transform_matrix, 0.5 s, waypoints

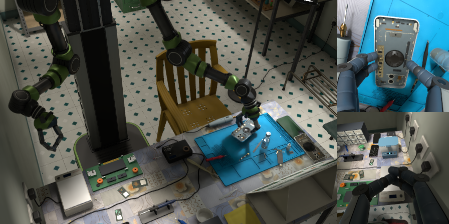R 450 -336 264, 82 0 -58, 0 -100 0, 0, tips 0 0 139, 12 0 143, -12 0 143. L 540 571 63, -1 0 -100, 95 32 -1, 55, tips 0 36 145, 12 -37 147, -12 -37 147. Base. Camera 1450 -313 1398, -63 31 -72, 42 91 1
right matrix: 0.577 -0.003 0.817 0.450 0.001 -1.000 -0.004 -0.336 0.817 0.003 -0.577 0.264; gripper: 0.000; thumb: 0.000 0.000 0.139; index: 0.012 0.000 0.143; middle: -0.012 0.000 0.143
left matrix: -0.323 0.947 -0.007 0.540 0.947 0.322 -0.004 0.571 -0.001 -0.008 -1.000 0.063; gripper: 0.055; thumb: 0.000 0.036 0.145; index: 0.012 -0.037 0.147; middle: -0.012 -0.037 0.147
base: 0.000 0.000 0.000

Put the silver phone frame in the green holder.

right matrix: 0.577 -0.003 0.817 0.450 0.000 -1.000 -0.004 -0.336 0.817 0.002 -0.577 0.264; thumb: 0.000 -0.008 0.142; index: 0.012 0.004 0.146; middle: -0.012 0.004 0.146
left matrix: 0.118 0.993 -0.011 0.530 0.993 -0.118 0.002 0.488 0.001 -0.011 -1.000 0.093; gripper: 0.041; thumb: 0.000 0.022 0.142; index: 0.012 -0.025 0.145; middle: -0.012 -0.025 0.145
base: 0.000 0.000 -0.001
